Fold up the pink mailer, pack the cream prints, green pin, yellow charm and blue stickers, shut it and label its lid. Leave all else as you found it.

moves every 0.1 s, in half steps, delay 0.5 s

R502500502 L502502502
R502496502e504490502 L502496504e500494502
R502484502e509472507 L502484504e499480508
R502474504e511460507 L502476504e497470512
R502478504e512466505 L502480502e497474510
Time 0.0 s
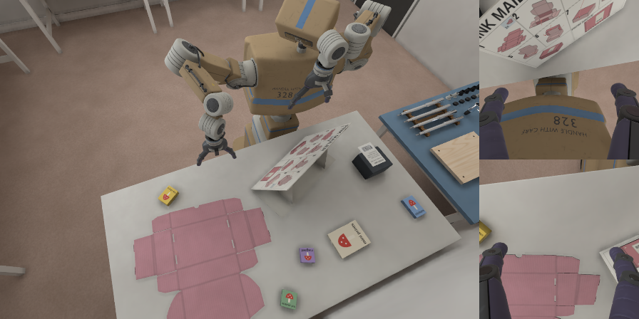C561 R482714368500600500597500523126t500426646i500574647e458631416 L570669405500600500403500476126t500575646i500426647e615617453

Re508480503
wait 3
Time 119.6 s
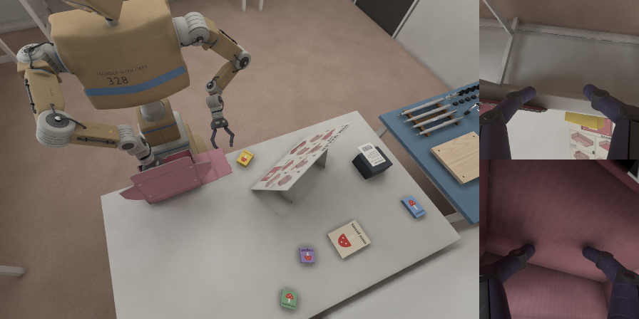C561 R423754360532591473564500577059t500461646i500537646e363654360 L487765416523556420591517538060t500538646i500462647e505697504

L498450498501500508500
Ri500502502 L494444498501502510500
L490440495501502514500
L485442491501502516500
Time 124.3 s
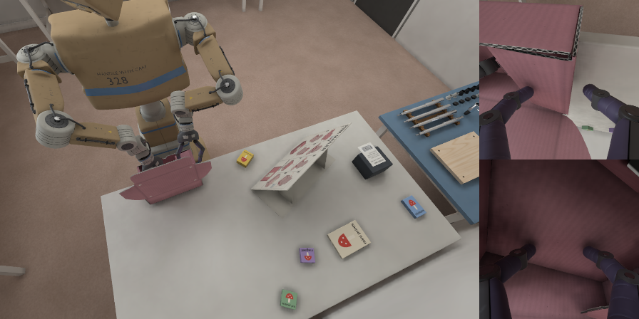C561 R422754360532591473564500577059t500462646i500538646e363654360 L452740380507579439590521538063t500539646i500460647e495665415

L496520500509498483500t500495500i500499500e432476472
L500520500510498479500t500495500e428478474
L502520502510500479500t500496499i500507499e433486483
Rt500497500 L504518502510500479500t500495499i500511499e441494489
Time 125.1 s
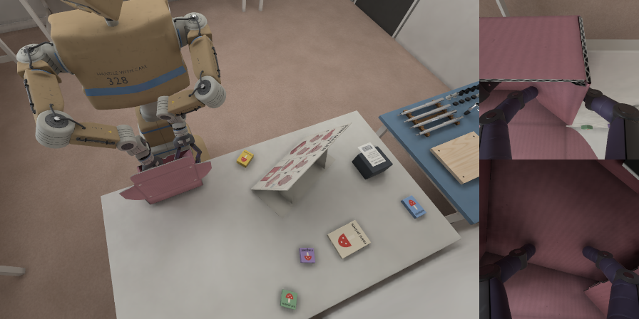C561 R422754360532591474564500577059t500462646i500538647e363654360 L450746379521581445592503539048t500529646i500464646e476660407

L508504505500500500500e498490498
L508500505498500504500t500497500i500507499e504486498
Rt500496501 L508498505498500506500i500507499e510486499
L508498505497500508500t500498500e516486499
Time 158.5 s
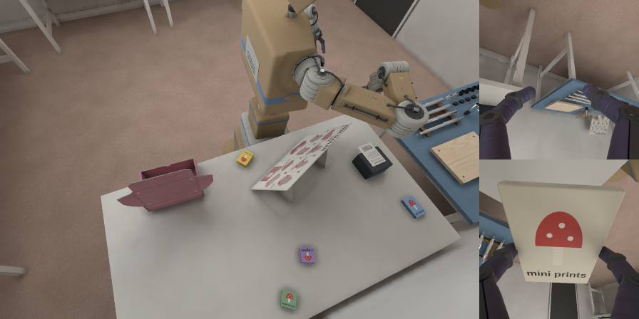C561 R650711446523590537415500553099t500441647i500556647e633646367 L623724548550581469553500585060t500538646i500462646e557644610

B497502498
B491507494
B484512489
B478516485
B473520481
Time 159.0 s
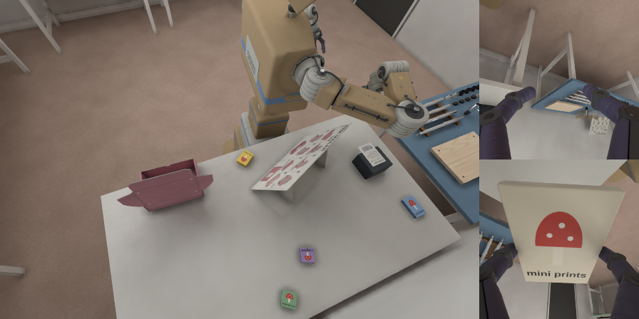C561 R650711446523590537415500552099t500441647i500556647e633646368 L623724548550581469553500585060t500538646i500462646e557644610

B467525477
B462529473
B458532470
B454534468
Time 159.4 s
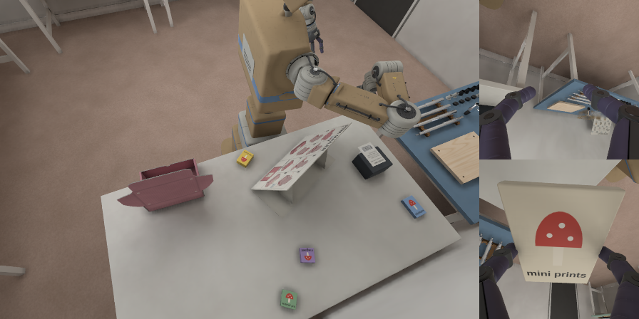C561 R644711446523590537416500554099t500441647i500556647e626646368 L619724549549581467555500584060t500538646i500462646e555644612

B451537466
B449539464
B447540463
B447541463
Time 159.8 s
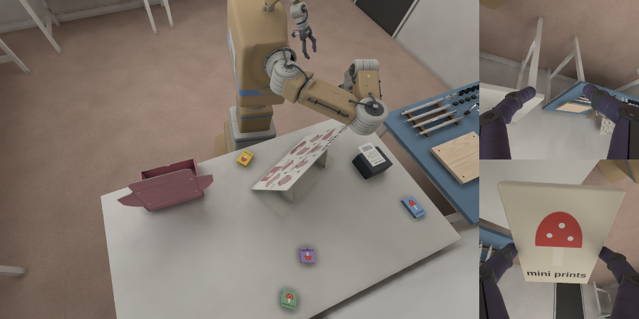C561 R625711447526590535420500560099t500441647i500556647e603646370 L608724551547581464561500580060t500538646i500462646e548644618

B447540464
B448539464
B451538465
B453536467
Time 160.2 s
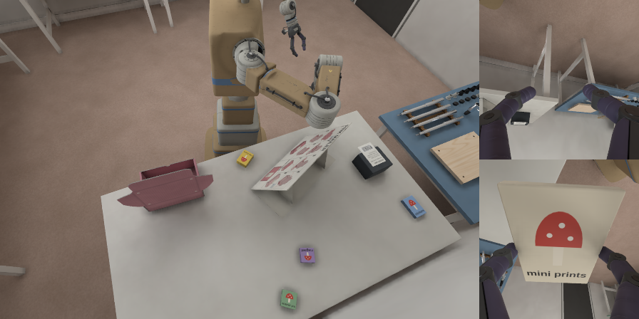C561 R597711450530590532427500568099t500441647i500556647e569646376 L592724556543581459569500573060t500538646i500462646e540644628

B458532471
B462529473
B466525476
B471521480
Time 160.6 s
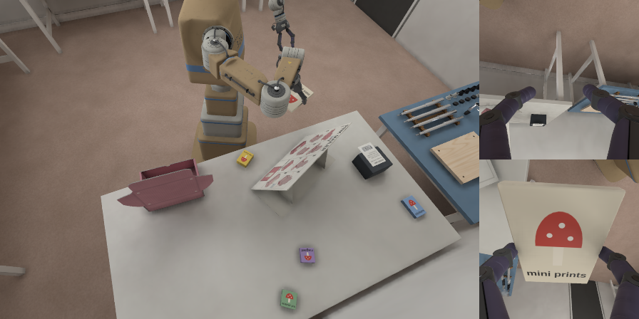C561 R569711457533590529435500576099t500441647i500556647e532646386 L575724562538581455576500565060t500538646i500462646e531644640

B476517484
B483513488
B490508493
B496503497
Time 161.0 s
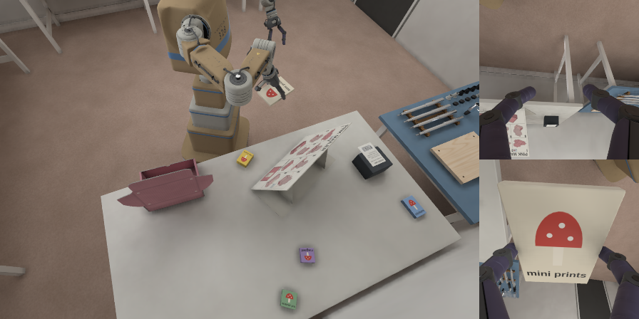C561 R547711465536590525442500581099t500441647i500556647e503646398 L562724569534581451582500558060t500538646i500462646e526644651

B499497494
B501491487
B502485478
B503480469
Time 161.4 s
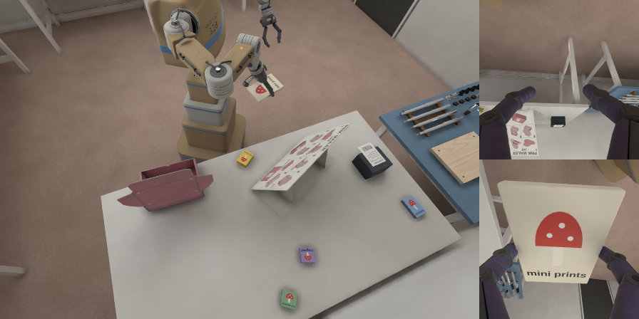C561 R536711469537590524446500584099t500441647i500556647e488646406 L556724573532581450584500554060t500538646i500462646e523644657

B503475460
B503470452
B504465445
B504460437
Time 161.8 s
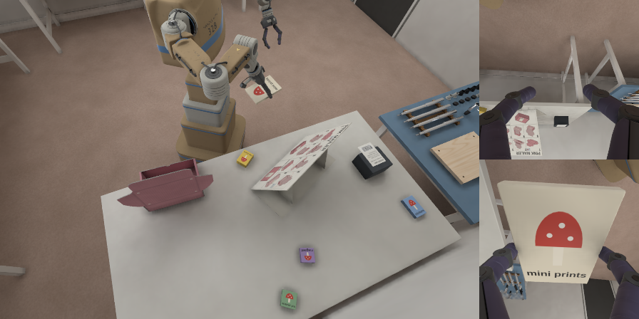C561 R534711465537590523448500586099t500441647i500556647e483646404 L557724568530581449586501551060t500538646i500462646e525644654

B504457432
B504454427
B504452424
B504450422
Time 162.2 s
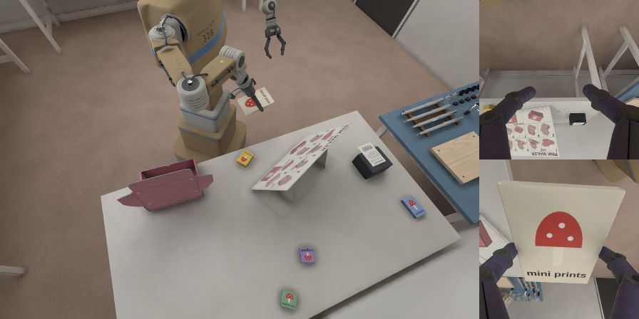C561 R522711443540590518460500592099t500441647i500556647e466646391 L558724542523581445592501540060t500538646i500462646e537644635

B504449419
B504448418
B504450421
B504449420
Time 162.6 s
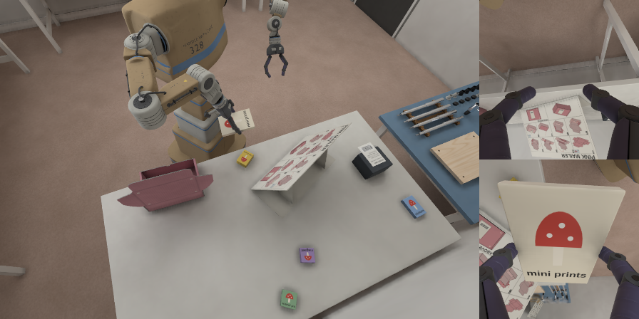C561 R498711411543590509480500598099t500441647i500556647e433646373 L554724501511581442598501520060t500538646i500462646e552644597

B503452424
B503454427
B504458433
B504461439
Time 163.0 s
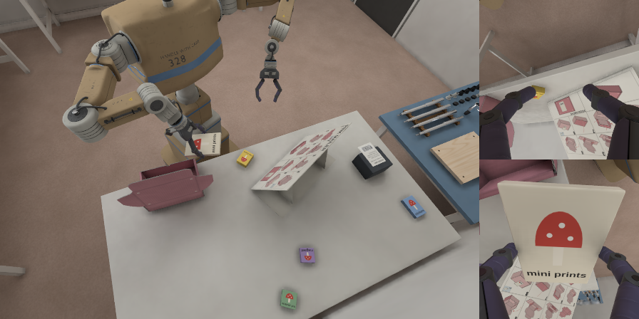C561 R462711382544590498504500600099t500441647i500556647e391646360 L538724455497581441600501495060t500538646i500462646e560644550

B503465446
B503470452
B503475460
B503480468
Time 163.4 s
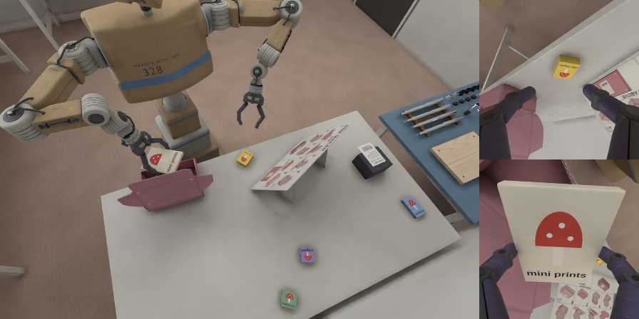C561 R423711364542590488527500596099t500441647i500556647e348646359 L514724418484581443596500473060t500538646i500462646e556644504

B502486477
B501491487
hold
hold
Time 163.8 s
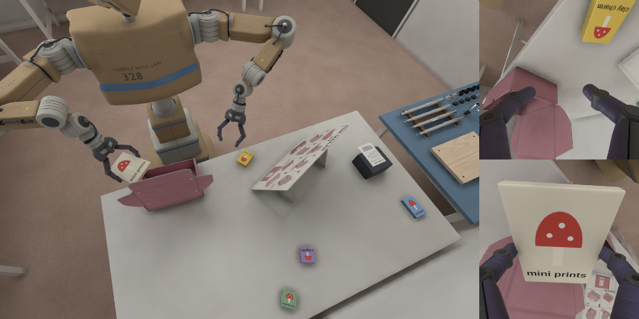C561 R394711356540590482542500591099t500441647i500556647e317646364 L492724395475581447591500458060t500538646i500462646e547644471

hold
hold
hold
R520508502500490502500
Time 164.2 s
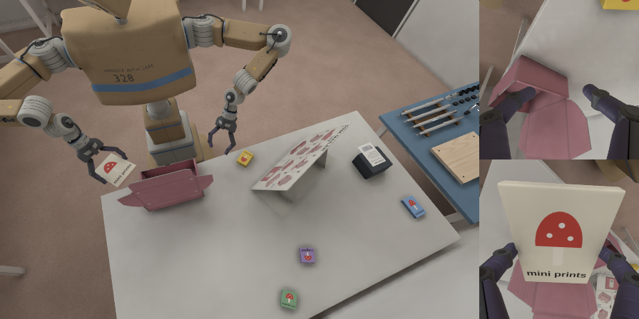C561 R383711355539590480547500588099t500441647i500556647e304646368 L483724388472581448588500453060t500538646i500462646e541644458

R542518501500480504500
R558526501500474506500
R566528501499470508500
R568528502499468508500
R568528502500468506500
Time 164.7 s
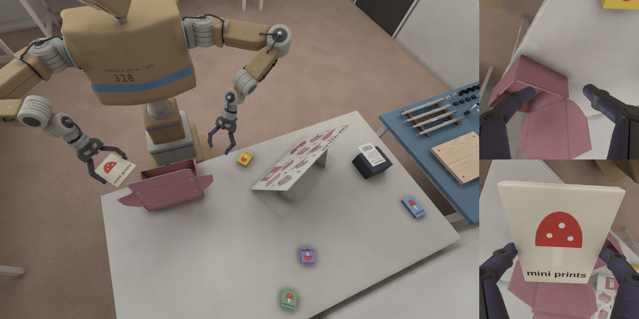C561 R383711355539590480547500588099t500441647i500556647e304646368 L483724388472581448588500453060t500538646i500462646e541644458

R568528502500468506500
R570526502500468506500
R570528502500468506500
R568528500498468506500
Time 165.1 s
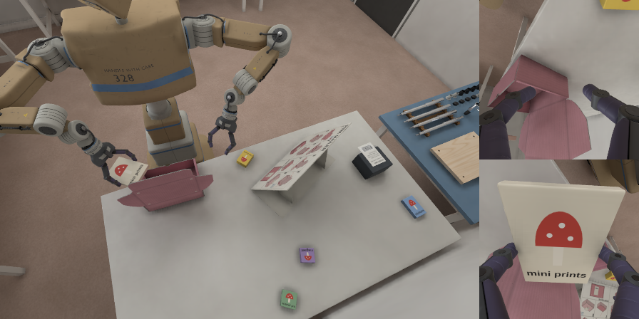C561 R395716355537592487530501595099t500441647i500556647e317648363 L484724388472581448588500453060t500538646i500462646e541644458

R566528499498468506500
R566528501500470506500
R556526503500474506500
R540522501498478504500
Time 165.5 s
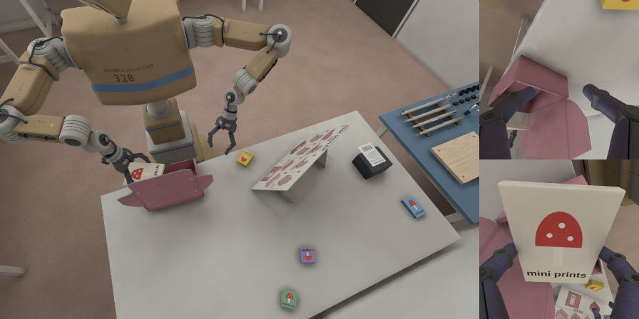C561 R410722355534594497505501600099t500441647i500556647e334650361 L484724388472581448588500453060t500538646i500462646e541644458

R520512500498488502500
R506504500
hold
hold
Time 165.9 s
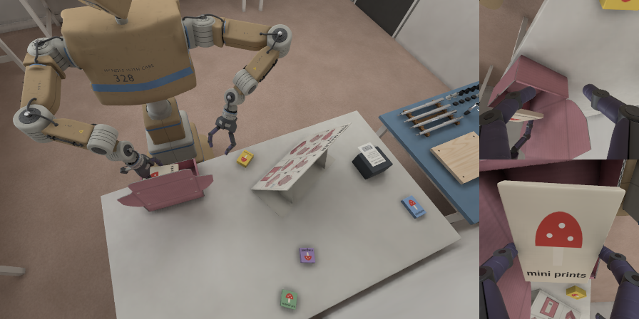C561 R425729355529596506481500598099t500441647i500556647e355651363 L484724388472581448588500453060t500538646i500462646e541644458

hold
hold
R496500502
R494500502
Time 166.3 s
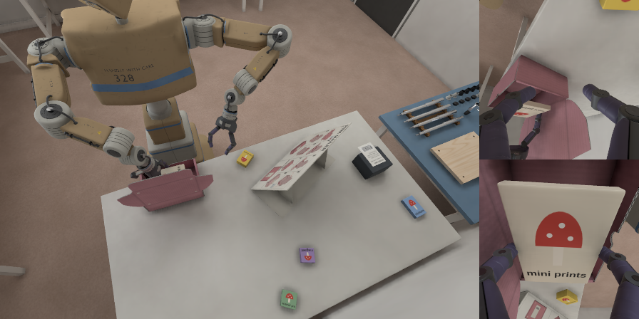C561 R431732355526596509470499596099t500441647i500556647e364651367 L484724388472581448588500453060t500538646i500462646e541644458

hold
hold
hold
R498522502
R498546502
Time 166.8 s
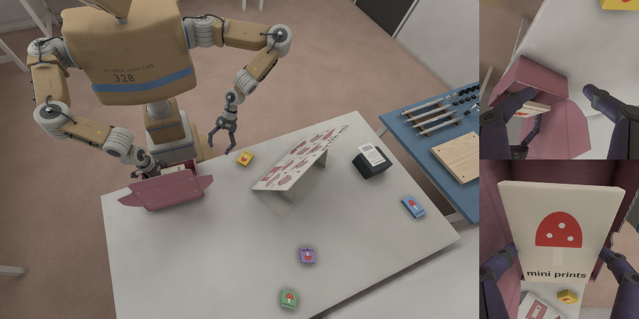C561 R431732355526596508471500596099t500441647i500556647e364651366 L484724388472581448588500453060t500538646i500462646e541644458

R498558502
R498562502
R498562502
R498558502
R498546500
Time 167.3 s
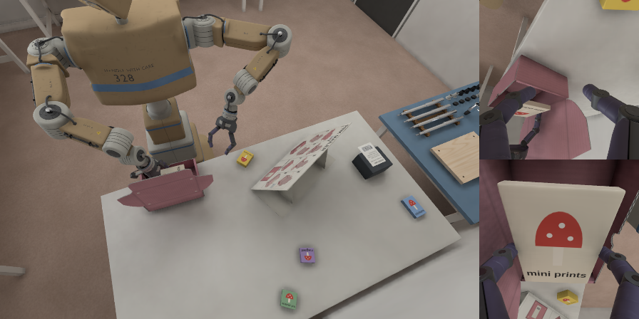C561 R431734355526596508471500596099t500441647i500556647e364652366 L484724388472581448588500453060t500538646i500462646e541644458

R500532502
R498516502
hold
hold
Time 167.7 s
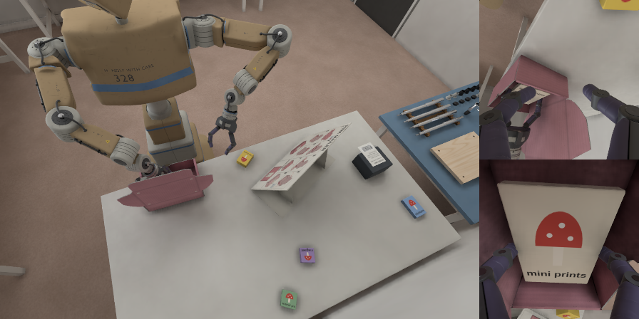C561 R431747355526596509471499596099t500441647i500556647e366660369 L484724388472581448588500453060t500538646i500462646e541644458

hold
Rt500510501i500485501
R498502502t500499500i500500501
Rt500498500i500502500
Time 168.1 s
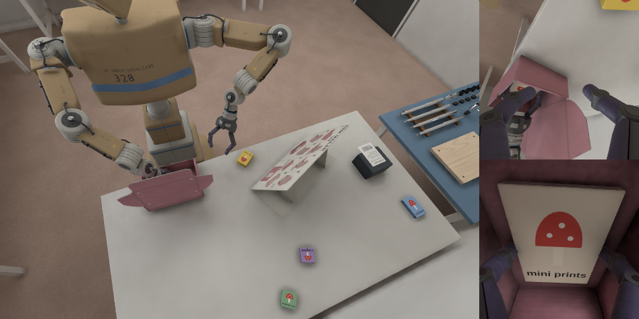C561 R431754355526596508471500596099t500441647i500556647e368664371 L484724388472581448588500453060t500538646i500462646e541644458

Rt500496500i500504500
Rt500495500i500506500
Ri500506500
Rt500498500
hold
Rt500501500
hold
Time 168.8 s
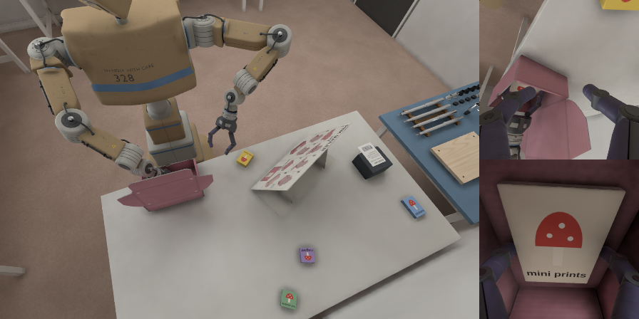C561 R431754355526596508471500596106t500437646i500560647e368664371 L484724388472581448588500453060t500538646i500462646e541644458

hold
R498478500
R498456500
R498440502
R498430504
R498422502
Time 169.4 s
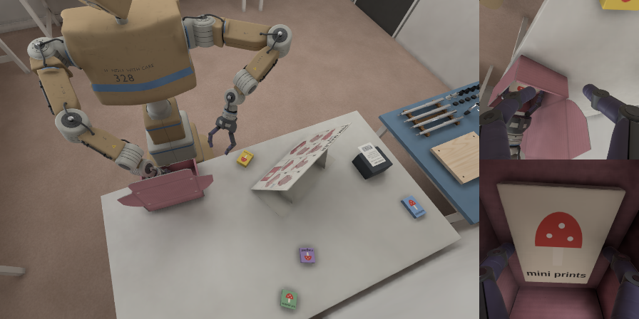C561 R431754355526596508471500596113t500435646i500565647e368664371 L484724388472581448588500453060t500538646i500462646e541644458

R494428502500500498500
R468434503498512494500e440464473
R439440505497526488500
R428442498495532484500
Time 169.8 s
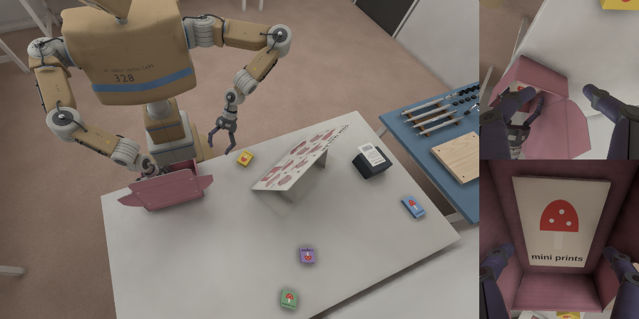C561 R431744355526596508471500596113t500435646i500565647e366659368 L484724388472581448588500453060t500538646i500462646e541644458

R429444490495534484500
R429442482497534484500
R432444474497532486500
R434444471495532486500
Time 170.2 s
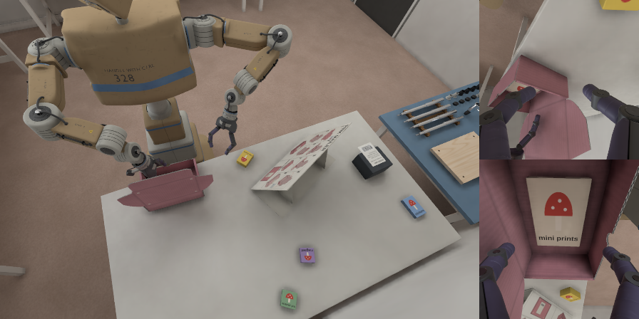C561 R427728355530595504477503597113t500435646i500565647e358650364 L484724388471581448588501453060t500538646i500462646e541644458

R433442466495532484500
R433440464495532484500
R435442465493532485500
R437442465493532485500
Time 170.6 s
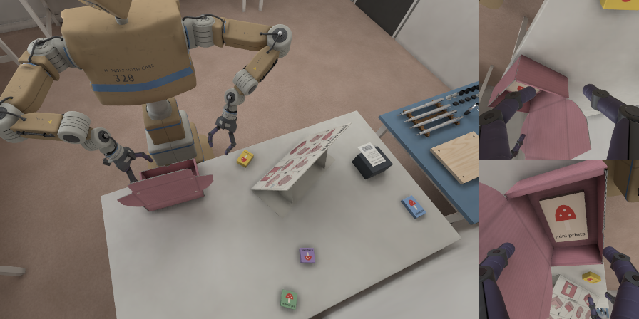C561 R412715352541591491503509600113t500435646i500565647e333648360 L484724388472581448588501453060t500538646i500462646e541644458

R435442465493532483500e431476533
R434442467493532483500e435480535
R433442466493532483500e439486537
R434444467493532483500
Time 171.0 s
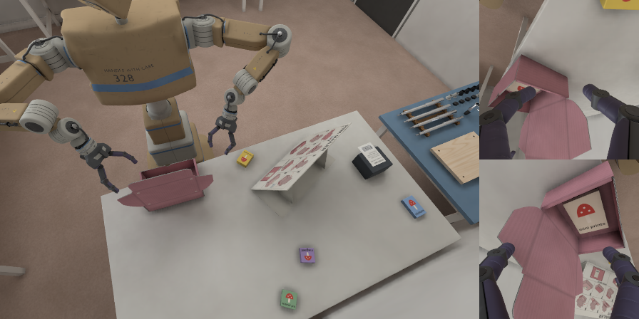C561 R399703345547585478526511596113t500435646i500565647e314644364 L484724388472581448588500453060t500538646i500462646e541644458

R436444469493532483500
R434442471493532483500
R434444471493532483500
R434444471493532483500
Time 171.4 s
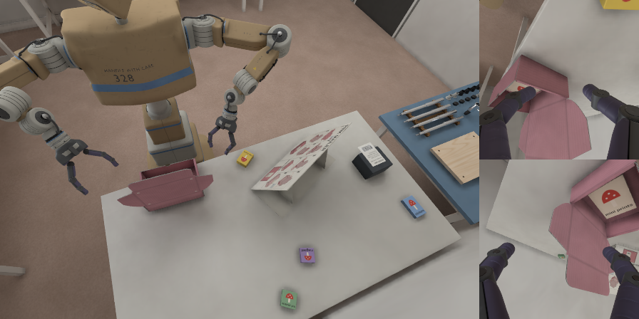C561 R383688335549577459553511584113t500435646i500565647e298640371 L484724388472581448588500453060t500538646i500462646e541644458

R436446471493530485500
R444454473495526488500
R456460476495522490500
R475478488496512494500
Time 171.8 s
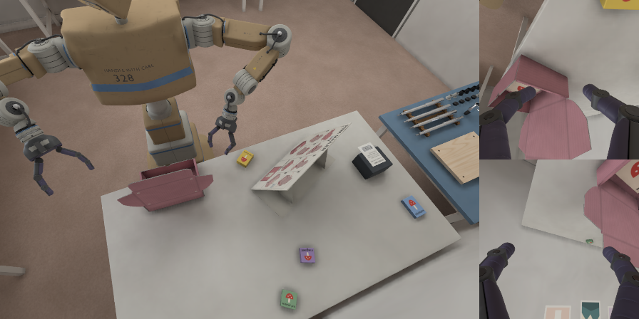C561 R369675328547568443573507568113t500435646i500565647e287638379 L484724388472581448588500453060t500538646i500462646e541644458

hold
hold
hold
hold
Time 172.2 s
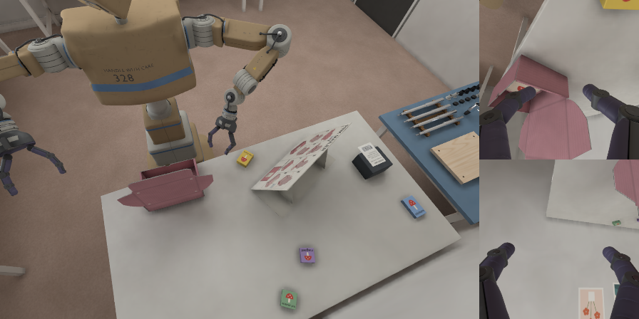C561 R355663321541560431586501552113t500435646i500565647e281637386 L483724388472581448588500453060t500538646i500462646e541644458

hold
R502502504
hold
hold
R500500502
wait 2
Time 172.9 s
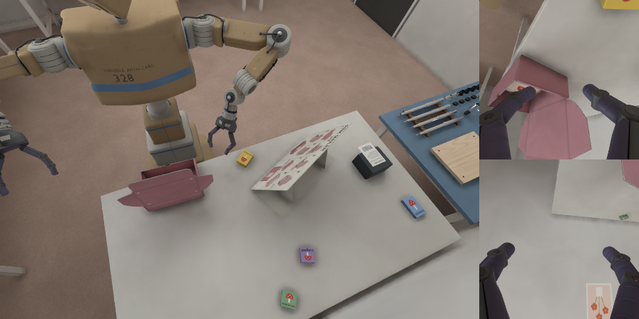C561 R353661320539559429587500549113t500435646i500565647e280637387 L483724388472581448588500453060t500538646i500462646e541644458

B501500503
B504501509
B506502516
B508503523
B511504530
B514505536
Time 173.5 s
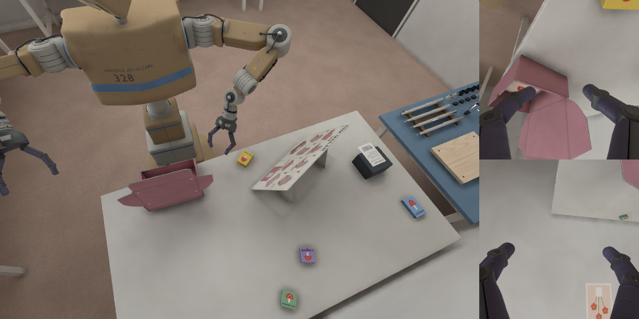C561 R354661320539559429587500549113t500435646i500565647e280637387 L484724388472581448588500453060t500538646i500462646e541644458

B516506543
B518507548
B521508555
B522508559
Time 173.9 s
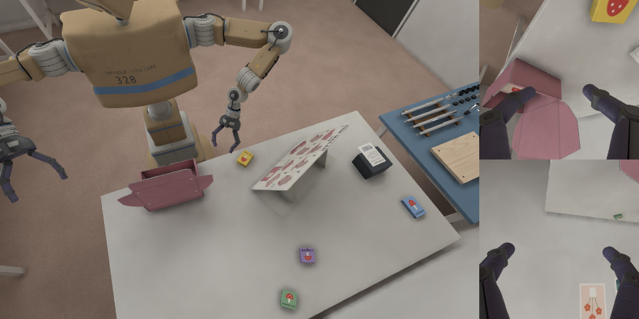C561 R362661316543559431585500553113t500435646i500565647e285637379 L488724390474581447590500457060t500538646i500462646e542644462

B523509564
B525510569
B526510571
B528511576
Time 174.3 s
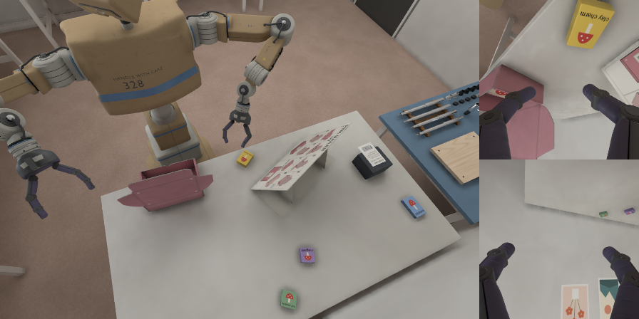C561 R389661305552559438576500565113t500435646i500565647e301637359 L503724397482581444596500471060t500538646i500462646e546644475

B529512579
B530512582
B530512581
B531513583
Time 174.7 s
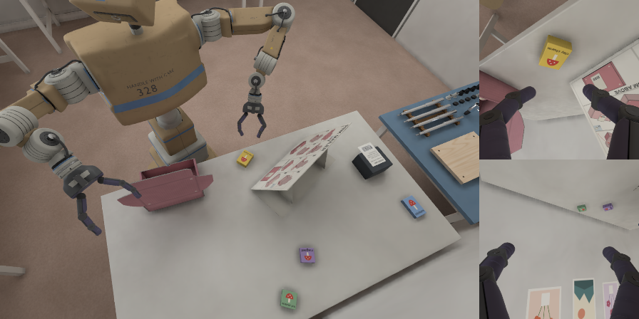C561 R427661297564559450562500579113t500435646i500565647e328637334 L521724410494581441600500490060t500538646i500462646e547644494

B531513584
B531513585
B530512582
B529512581
